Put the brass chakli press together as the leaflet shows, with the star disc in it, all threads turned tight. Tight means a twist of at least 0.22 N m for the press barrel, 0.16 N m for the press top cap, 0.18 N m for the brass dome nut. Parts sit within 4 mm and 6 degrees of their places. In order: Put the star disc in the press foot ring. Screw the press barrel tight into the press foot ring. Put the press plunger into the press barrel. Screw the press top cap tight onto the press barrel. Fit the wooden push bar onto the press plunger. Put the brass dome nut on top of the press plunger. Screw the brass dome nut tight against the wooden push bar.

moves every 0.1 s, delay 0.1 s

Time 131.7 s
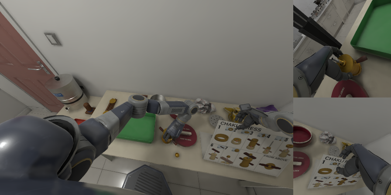C549 R614612306500600500553500585036t515521624i524572625m506572625r490540566l479539559e621589213 L538664312499600500570501572069t525495624i524410625m505412625r490457556l478458551e488594318 E520549

L498471499500497499500t500503500i500497500m500497500
L499463498500484500500t496511499i500489500m501489500r500502504l500502503
L498461499500472500500t494509500i500491500m501491500r500501503l500501503e478494513
L497462501500465500500t493506500i500497500r500502507l501502506e471496514
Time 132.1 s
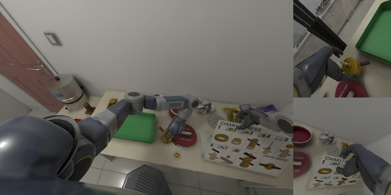C549 R614612305500600500553500585036t515521624i524572625m506572625r490540566l479539559e621589213 L538651312500600500557500582085t522503624i524401625m505404625r490458558l478459552e484592322 E520549

L495466503500463500500t495501500m501499500r500500504l501501504
L486477511500462500500t497499500r500500504l500500503
L476489519500462500500t498499500r500500502l500500502
L469497526499462500500r500500502e445514498
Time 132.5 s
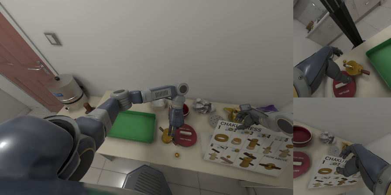C549 R614612305500600500553500585036t515521624i524572625m506572625r490540566l479539559e621589213 L534639316500600500505500600089t516506624i524401625m506402625r490459563l478460557e468592326 E520549

L466501529499462500500e445514493
L465502529500462500500r500501501l501500501e447514488
L466502529500463500500r500501501
L466502530500463500500r500501501
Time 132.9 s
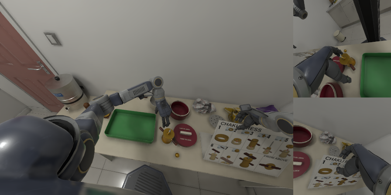C549 R614612305500600500553500585036t515521624i524572625m506572625r490540566l479539559e621589212 L520639329500600500449500586089t515505624i524401625m506402625r490459565l479460559e444599323 E520549

L466502530500462500500l500501501
L466502529500462500500
L466502529500463501500e469510475
L466502530500463501500e473508476
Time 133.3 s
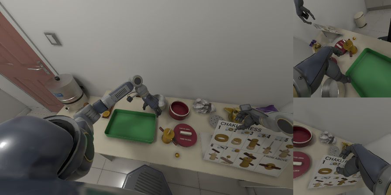C549 R614612305500600500553500585036t515521624i524572625m506572625r490540566l479539559e621589212 L505640342501600499410501544089t515505624i524401625m506402625r490460566l479461560e427606312 E520549

L466501530501463500500e479509475
L466501529501463500500e484510475
L466501529500463500500e488509478
L467501529500462500500e491507481
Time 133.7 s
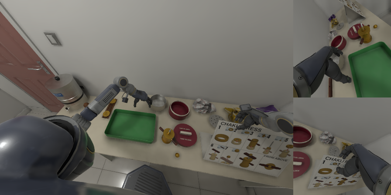C549 R614612305500600500553500585036t515521624i524572625m506572625r490540566l479539559e621589212 L491641356501600500401500488089t515505624i524401625m506402625r490460566l479461560e417610301 E520549

L467500529500462501500
L467500530500463501500
L467501530501463500500
L467501529501462500500
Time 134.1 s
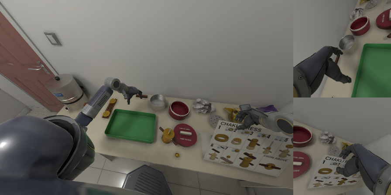C549 R614612305500600500553500585036t515521624i524572625m506572625r490540566l479539559e621589213 L476641369500600499423500436089t515505624i524401625m506402625r490460566l479461560e414613294 E520549

L467501529500462500500
L468503528500463501500e505501505
L470508527500463501500e507501507
L475520522500463501500e513506505
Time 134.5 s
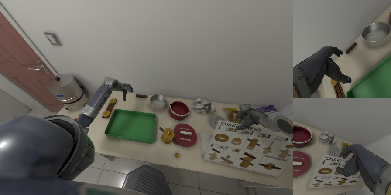C549 R614612305500600500553500585036t515521624i524572625m506572625r490540566l479539559e621589213 L462643382500600500470500405089t515505624i524401625m506402625r490460566l479461560e415615293 E520549

L482532516500465501500e518510503
L491535508501473501500e517510500
L497530502501482501500
L500518499500491500500
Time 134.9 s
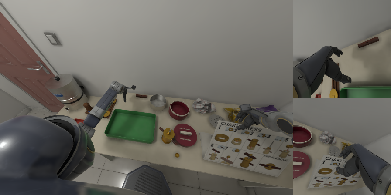C549 R614612305500600500553500585036t515521624i524572625m506572625r490540566l479539559e621589212 L455655389500600500516500401089t515505624i524401625m506402625r490460566l479461560e421619294 E520549

hold
hold
hold
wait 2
L501499498
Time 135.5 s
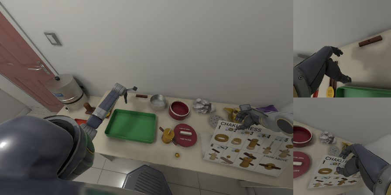C549 R614612305500600500553500585036t515521624i524572625m506572625r490540566l479539559e621589212 L455658389500600500521500402089t515505624i524401625m506402625r490460566l479461560e424620293 E520549

hold
hold
hold
B500503496
B498511484
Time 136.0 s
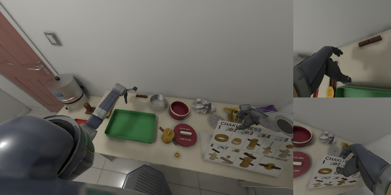C549 R614612305500600500553500585036t515521624i524572625m506572625r490540566l479539559e621589212 L455658388500600500520500402089t515505624i524401625m506402625r490460566l479461560e424620293 E520549

B497523467
B496534452
B495542441
B494546435
